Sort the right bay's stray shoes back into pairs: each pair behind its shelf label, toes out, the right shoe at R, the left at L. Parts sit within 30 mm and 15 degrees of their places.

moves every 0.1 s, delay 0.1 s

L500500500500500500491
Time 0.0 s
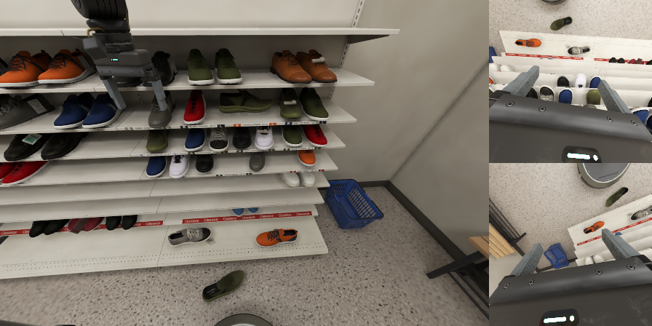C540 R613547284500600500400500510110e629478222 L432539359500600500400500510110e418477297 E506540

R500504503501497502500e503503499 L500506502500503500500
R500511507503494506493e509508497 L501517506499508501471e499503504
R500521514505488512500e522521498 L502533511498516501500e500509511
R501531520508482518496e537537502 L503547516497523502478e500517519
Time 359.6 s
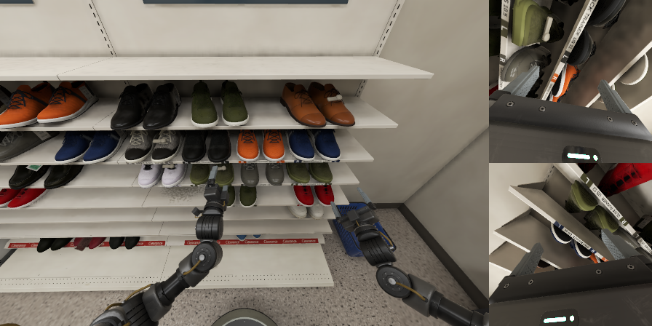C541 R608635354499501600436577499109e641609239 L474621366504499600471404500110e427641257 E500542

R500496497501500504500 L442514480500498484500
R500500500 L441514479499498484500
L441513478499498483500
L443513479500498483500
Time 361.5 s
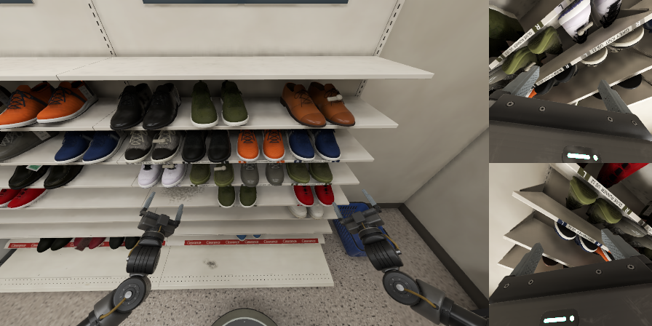C542 R608633352498500600429570499109e643607237 L424633348497500600429429498110e387630230 E500542

hold
hold
hold
hold
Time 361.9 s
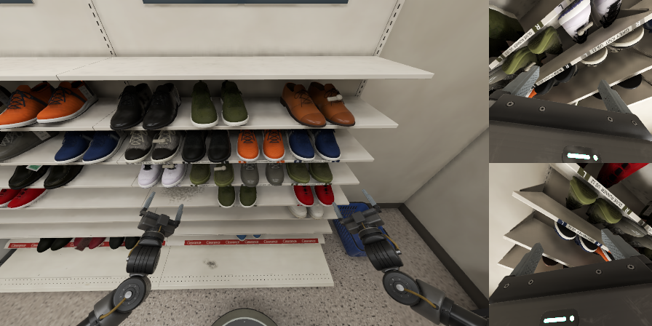C542 R608633352498500600429570499109e643607237 L424633348497500600429429498110e387630230 E500542

hold
hold
hold
hold
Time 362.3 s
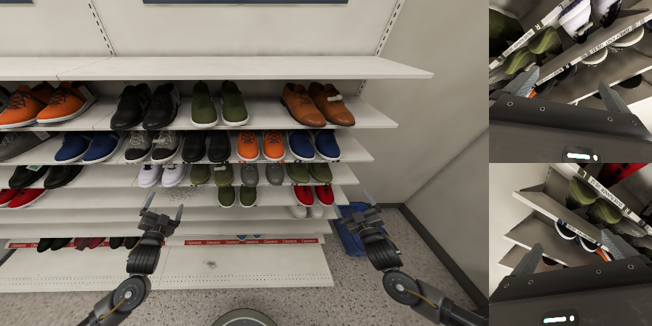C542 R608633352498500600429570499109e643607237 L424633348497500600429429498110e387630230 E500542

done
